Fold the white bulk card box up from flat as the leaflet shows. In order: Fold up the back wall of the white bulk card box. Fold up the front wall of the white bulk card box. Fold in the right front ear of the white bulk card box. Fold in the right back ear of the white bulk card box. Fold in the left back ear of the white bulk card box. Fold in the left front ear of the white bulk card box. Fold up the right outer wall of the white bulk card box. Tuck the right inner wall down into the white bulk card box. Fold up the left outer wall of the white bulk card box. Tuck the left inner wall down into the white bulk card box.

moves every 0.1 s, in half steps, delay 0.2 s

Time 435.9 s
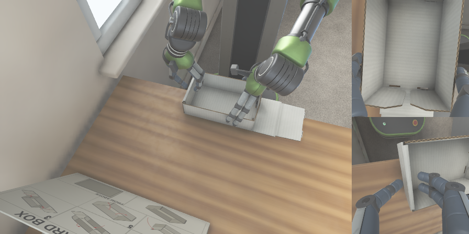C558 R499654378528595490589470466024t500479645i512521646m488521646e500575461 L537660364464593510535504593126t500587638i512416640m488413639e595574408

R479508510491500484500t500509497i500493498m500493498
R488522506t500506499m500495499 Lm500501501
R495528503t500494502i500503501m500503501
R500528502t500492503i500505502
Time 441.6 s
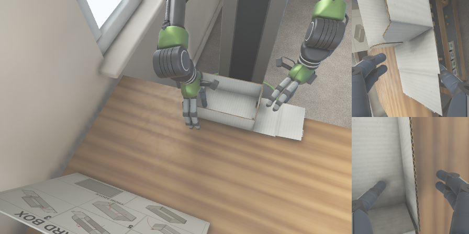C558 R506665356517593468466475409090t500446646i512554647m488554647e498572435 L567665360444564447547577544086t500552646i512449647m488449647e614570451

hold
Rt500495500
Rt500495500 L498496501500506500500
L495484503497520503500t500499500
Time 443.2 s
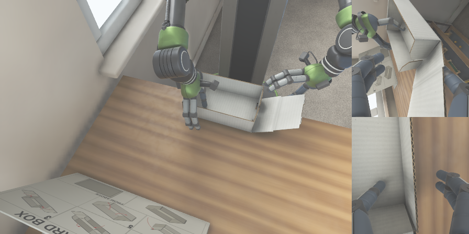C558 R505665356517593468466475410092t500445646i512554647m488554647e498572435 L563652362411545489544589507094t500557646i512446647m488446647e603572445

L491478488500530529500
L490482489501526529500
L491484488501524529500t500496500
Rt500492499 L489486487504524528500
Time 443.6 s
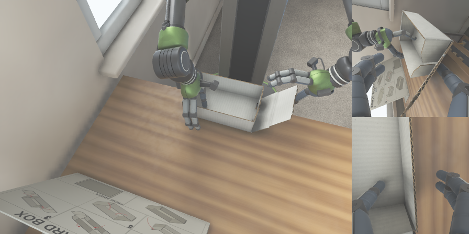C558 R505665356517593468466475410092t500445646i512554647m488554647e498572435 L562648360405529506529596499093t500556646i512446647m488446647e602574435

L487488487504524528500t500499500m500501500
L483492486505526530500t500496500i500504500m500504500
L479498485507528532500
L475500482509528533500t500494500i500505500m500505500
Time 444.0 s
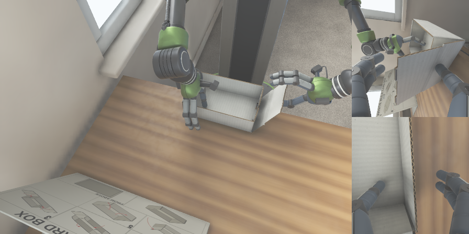C558 R505665355517593468466475410092t500445646i512554647m488554647e498572435 L560646358403512521512599498091t500555646i512446647m488447647e604575420

Rt500492499 L477502484508526528500t500493500i500506500m500506500
L484506490506516520500t500492500i500507500m500507500
L490510498t500491500i500508500m500508500
Rt500493499 L495512503t500490500i500509500m500509500
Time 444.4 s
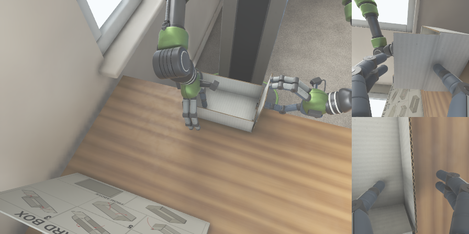C558 R505665355517593468466475409093t500444646i512554647m488554647e498572435 L557646356406496534496600502078t500548646i512453647m488453647e605573401

L495514503500502500500t500488499i500509499m500510499
L495514503t500487499i500510499m500510499
Rt500493499 L495516503499500498500t500486498i500511499m500511499
L495516503t500486498i500512499m500511499
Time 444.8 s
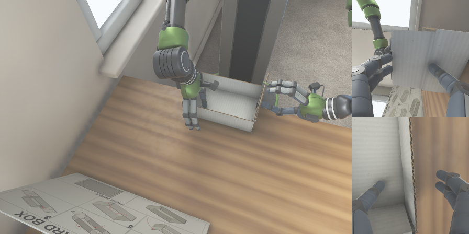C558 R505665355517593468466475409092t500444646i512554647m488554647e498572435 L556648356407494535495600502061t500540645i512462646m488462646e605572397

L495514503497500493500t500503501i500499501m500498501
L493508504494500480500t500508502i500495501
L490502508489500469500t500512503
L486498509485500460500t500510502
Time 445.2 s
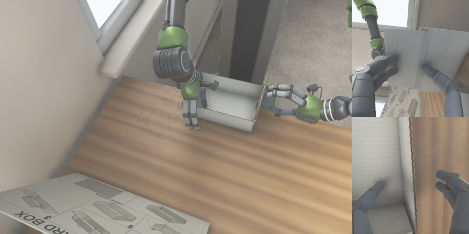C558 R505665355517593468466475410092t500444645i512554647m488554647e498572435 L556650356407496536497600501042t500529644i512470646m488470646e605571394

L483496510484500455500
L481496510482498455500t500505500
L482498508482498455500
L482498508482498455500t500501499
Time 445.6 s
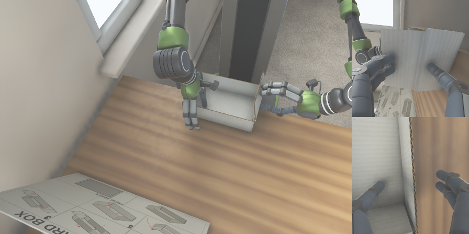C558 R505665356517593467466475410092t500445645i512554647m488554647e498572435 L554651357408519536518598494058t500540646i512464647m488465647e603574408

L484498507482500455500t500492498i500506499m500505499
Rt500492500 L484500507482500453500t500484497i500512498m500511498
L484502507482500453500t500478496i500517497m500516497
L484504507482500453500t500501501i500497501m500497501
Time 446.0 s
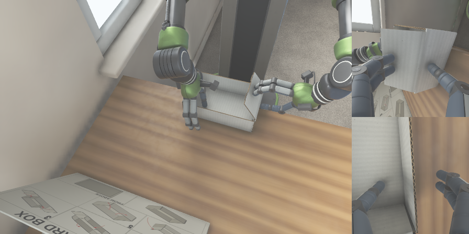C558 R505665356517593467466475410092t500445645i512554647m488554647e498572435 L552651358416544532541590485056t500538645i512465646m488466647e603575419

L482504506482500455500t500508502m500491502
L482506508482500455500t500511502i500487502m500487502
L482508508482500455500t500507501i500491501m500490501
L484508507482500455500t500502500i500494500m500493500
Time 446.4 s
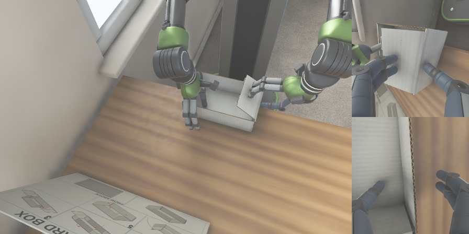C558 R505665355517593468466475409093t500444646i512554647m488554647e498572435 L550652358430566527562575477050t500534645i512467647m488468647e604575424

L486510507482500455500t500499500
L487510505482500455500m500499500
L487514505482500455500
L489520504482500453500t500492498i500507499m500507499
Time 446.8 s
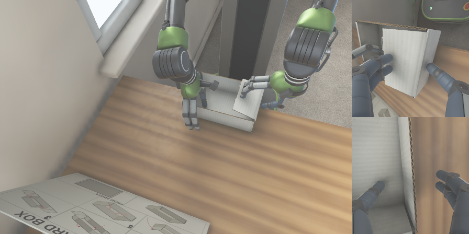C558 R505665355517593468466475410093t500444646i512554647m488554647e498572435 L548654359449584520578555471061t500538646i512460647m488460647e606575425

L491528504482500453500t500484496i500513498m500513498
Rt500493499 L493530503482500453500t500476493i500521496m500521496
L493532503482500453500t500478493i500519496m500519496
L493532503482500455500t500480495i500515498m500515498
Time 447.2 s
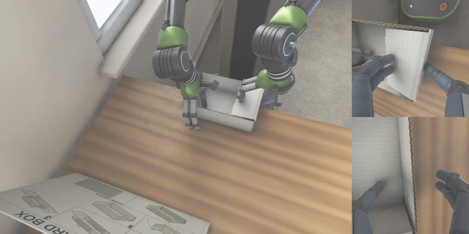C558 R505665355517593468466475410093t500444646i512554647m488554647e498572435 L548658359475596510590527466042t500528643i512470645m488469645e602575420

L491534502483500457500t500481496
L491534504484500461500t500484496i500507499m500507499
L491532504487500466500t500488497
L491528504490500471500t500494499i500498501m500498501
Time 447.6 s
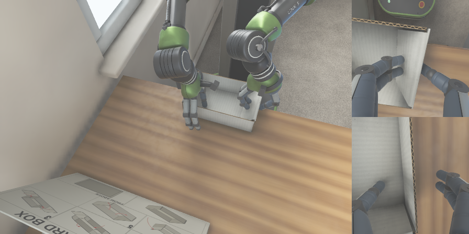C558 R506665356517593468466475409092t500445645i512554647m488554647e498572435 L549662359497600501594503465022t500521642i512482643m488482644e597575416

L493522504493500478500t500497501i500494502m500494502
L495516503t500499501i500493502m500493502
L498510501t500492498i500499500m500499500
L504506501500500498500t500482493i500510497m500510497
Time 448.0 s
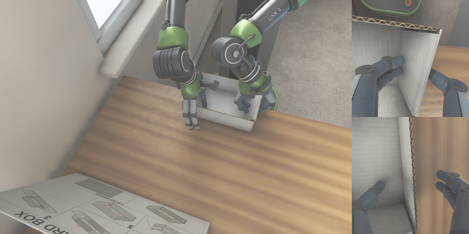C558 R505665355517593468466475409092t500444645i512554647m488554647e498572435 L548666359513599495593486465026t500523643i512480644m488479645e589574411

L506504499t500478490i500514495m500515495
L509502498t500477491i500517495m500517495
L509500498501500502500t500477491i500516495m500517495
L509498498503500505500i500516495
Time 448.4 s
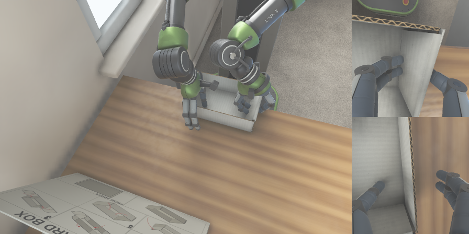C558 R505665356517593468466475410093t500444645i512554647m488554647e498572435 L549667359515599494593484466022t500520642i512481644m488481644e587573410

L509498498503500507500t500479491i500515495m500515495
L504498499503500507500t500480491i500513495m500513495
L500498500503500507500t500481492i500511496m500511496
hold
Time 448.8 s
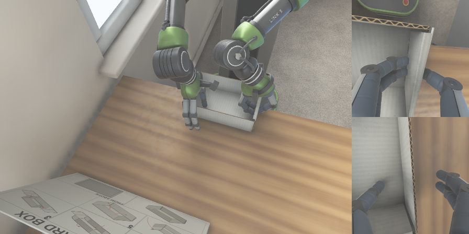C558 R505665356517593468466475410093t500444645i512554647m488554647e498572435 L551667358513599495593487465005t500511641i512490642m488490642e589574411

Li500512495m500512495
Rt500493500 L498498501t500482492i500514495m500514495
Lt500481491
hold
hold
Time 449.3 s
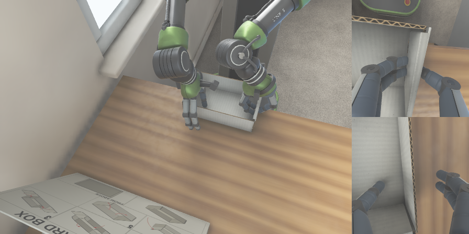C558 R505665356517593468466475410092t500444645i512554647m488554647e498572435 L551666358511599496593488465004t500511642i512490643m488489643e590574412

Lt500488494i500509496m500509496
Lt500498499i500502499m500502499
Lt500501500i500499500m500499500
Lt500502500i500497500m500497500
Lt500503500i500496500m500496500
Li500496500m500496500
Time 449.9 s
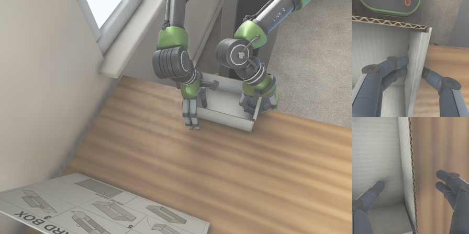C558 R505665356517593468466475410092t500444646i512554647m488554647e498572435 L551666358510599496593489465007t500513643i512489644m488488644e591574412

Lt500502500
hold
Lt500501500i500498500m500498500
Lt500504501i500496501m500496501
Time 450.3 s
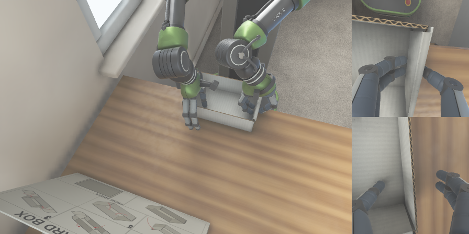C558 R505665356517593468466475410092t500444646i512554647m488554647e498572435 L551666358510599496593489465015t500516643i512485644m488484644e590574412

Lt500505502i500495502m500496502
Lt500505502i500495502m500496502
Lt500504502
Li500498501m500498501
hold
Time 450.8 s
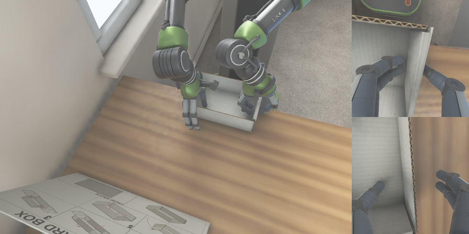C558 R505665356517593468466475410092t500444646i512554647m488554647e498572435 L551666358510599496593489465025t500521645i512480646m488480646e591574412

L502494500501500504500
L504480499507500516500
L504466499510500527500
L506454499514500536500
L506450499515500540500
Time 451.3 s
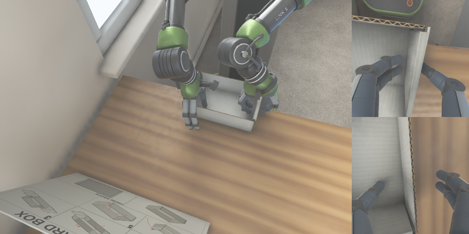C558 R505665356517593468465475410093t500444646i512554647m488554647e498572435 L551665358506600498594494465027t500522645i512478646m488479647e592574413

L506448499515500542500
Rt500492499 L507450497515500542500t500499500i500501500m500502500
L513454495516500545500t500495499i500504499m500504499
L520464492515500542500t500499500i500501500m500501500
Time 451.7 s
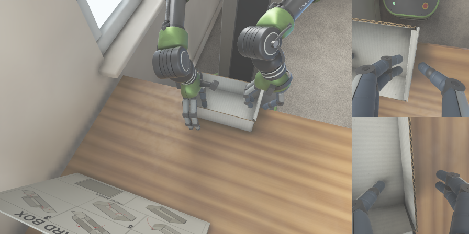C558 R505665356517593468466475410092t500444646i512554647m488554647e498572435 L551657358485599506592517466027t500522645i512478646m488479647e601575419

L527480490512500536500
Rt500493499 L527496490508500527500
L520514494
L509524498
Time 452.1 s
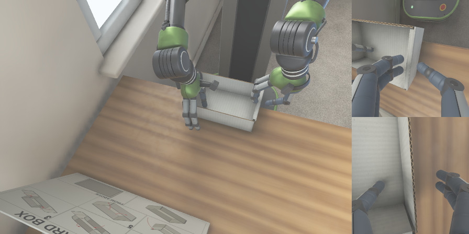C558 R505665355517593468466475410093t500444646i512554647m488554647e498572435 L554652357464592514586539468023t500521645i512480646m488480647e605575424

L504528501
L501526502
L501530502i500501500
L500532502
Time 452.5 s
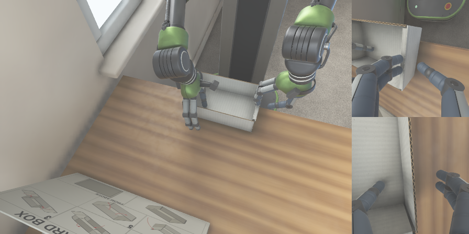C558 R505665356517593467466475410093t500444645i512554647m488554647e498572435 L555654356459590515584544469025t500521645i512479646m488478646e606575425

Lm500503500
L500524502i500504501m500504501
L500512502i500505501m500505501
L500504502i500506501m500506501
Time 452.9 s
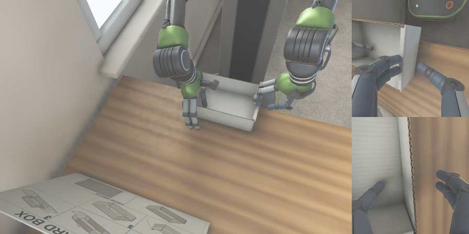C558 R505665356517593467466474410092t500445645i512554647m488554647e498572435 L556656356457589515583545468028t500521645i512476646m488476646e605575425

Li500507501m500507501
Li500507500m500507500
Rt500492500 Lm500507500
Li500506500
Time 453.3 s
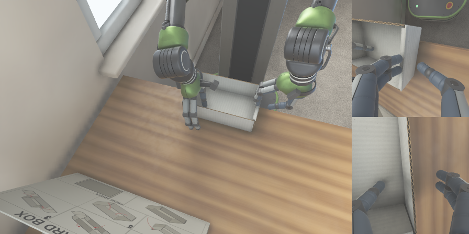C558 R505665356517593467466474410092t500445645i512554647m488554647e498572435 L556655356458589516584545469026t500521645i512478647m488478647e606575425

L501510502m500506500
hold
R501510506 L501502502i500505499
R501496506 L501482502
R508482500493500503500 L501460502t500504500i500501499m500502499
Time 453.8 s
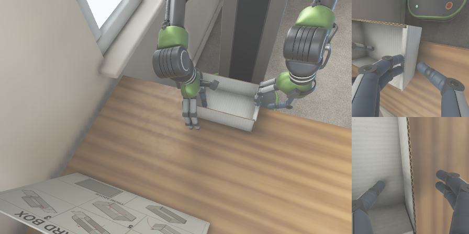C558 R505665356517593467466474410092t500445646i512554647m488554647e498572435 L555655356458589515584545468024t500521645i512480647m488480647e606575425

R525474481485498501500t500492499 L503440503499498498500i500499499m500500499
R542470462480498499500t500498500 L507430506500496498500t500505500i500493500m500493499
R549472450478496497500t500505500 L515436508500494500500t500505500i500491500m500491500
R545478441478496497500t500507500 L521448505500494500500m500492500
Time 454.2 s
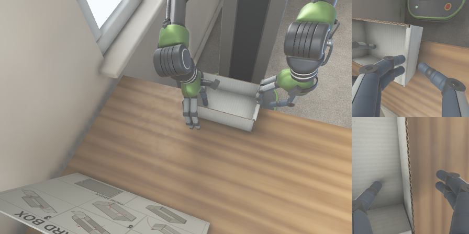C558 R506663355517592465466472410099t500438645i512554647m488554647e498573438 L556650356459590515584544469024t500524645i512482646m488482647e606575426

R534482432478498499500 L528462502500494500500t500506500i500492500m500492500
R520486433479498503500 L533470501500494500500i500494500m500493500
R505488435480500506500 L534474502500494500500t500506500i500493500m500493500
R492490445482500506500t500501500 L536474504500494500500t500505500i500494500m500494500
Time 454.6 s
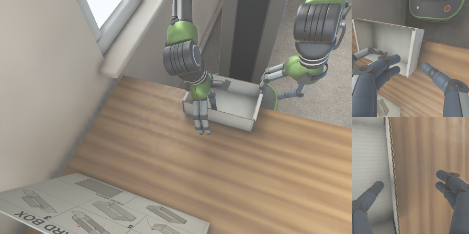C558 R513659346518587455467463413094t500443645i512554647m488554647e500572436 L558641357459590514585543471038t500529645i512473647m488473647e608575429

R488492456485500505500 L536476506500494500500t500507500i500493500m500493500
R490486473487500505500 L536476506500494500500i500494500
R496468499 L536476504500494500500t500507500i500493500m500493500
R503450521 L536476504500494498500
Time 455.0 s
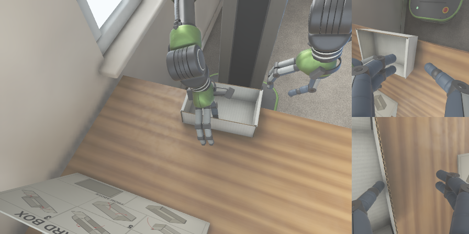C558 R513658336516583447468453418093t500444645i512554647m488554647e500571431 L564637356458590512586544474052t500535645i512466647m488466647e609575432

R506432536 L538474505500494498500t500507500i500493500m500493500
R506424546496500501500 L538474505500494498500m500494500
R500422553 L536474504500492500500t500507500i500493500m500493500
R493426564 L536476504
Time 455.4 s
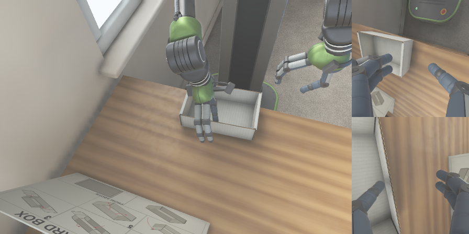C558 R513651337515581444469450419093t500444645i512554647m488554647e500572437 L570633357458590511587543477066t500542645i512459647m488459647e609574435

R486434577 L536476504500494500500t500507500i500493500m500493500
R479444590 L536476504500494500500i500494500
R474454603 L536474504500494500500t500507500i500493500m500493500
R472460613 L532478503500494500500
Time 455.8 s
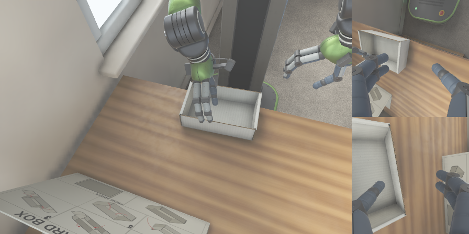C558 R513640346514581443469448420093t500444645i512554647m488554647e500575450 L575629357458590510588544480079t500549645i512453647m488453647e608574438

R469462616 L522484503
R469464618 Lt500501500
R469464618
R472468604
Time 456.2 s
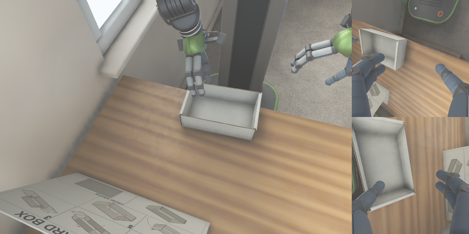C558 R508633362514581443469448420093t500444645i512554647m488554647e501575466 L581626357457590509588544483092t500555646i512446647m488446647e608574440

R481478572
hold
hold
R499498504
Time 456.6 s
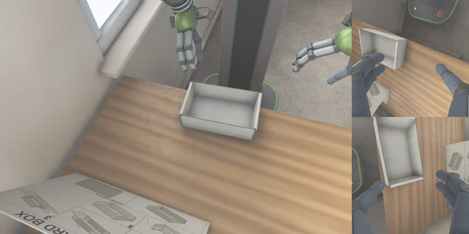C558 R504627379514580442469448420093t500444645i512554647m488554647e504573482 L581626358457590509588544483092t500555646i512446647m488446647e607574440

hold
hold
hold
hold
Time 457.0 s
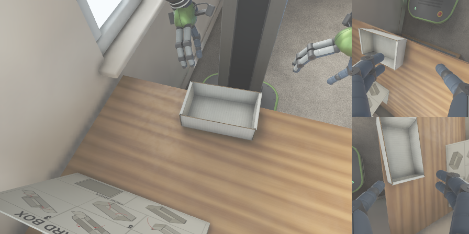C558 R503627380514581442469448420093t500444645i512554647m488554647e504573483 L581626357457590509588544483092t500555646i512446647m488446647e607574440

hold
hold
hold
hold
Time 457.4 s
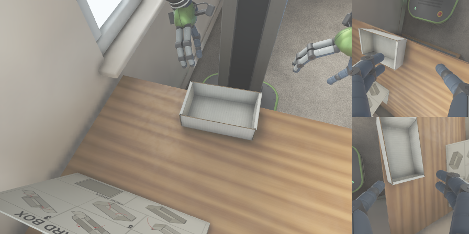C558 R503627380514581442469448420093t500444645i512554647m488554647e504573483 L581626357457590509588544483092t500555646i512446647m488446647e607574440

hold
hold
hold
hold
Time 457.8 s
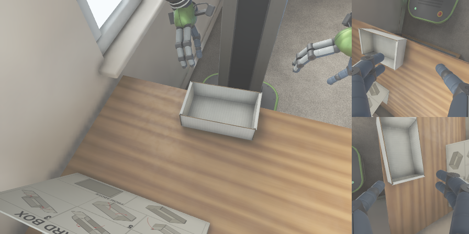C558 R503627380514581443469448420093t500444645i512554647m488554647e504573483 L581626357457590509588544483092t500555646i512446647m488446647e607574440

hold
hold
hold
hold
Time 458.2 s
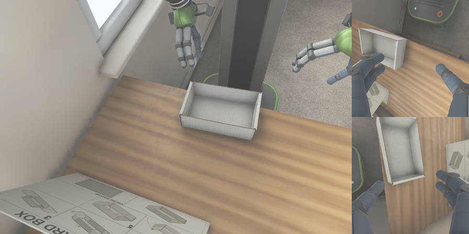C558 R503627380514581443469448420093t500444645i512554647m488554647e504573483 L581626357457590509588544483092t500555646i512446647m488446647e607574440

done
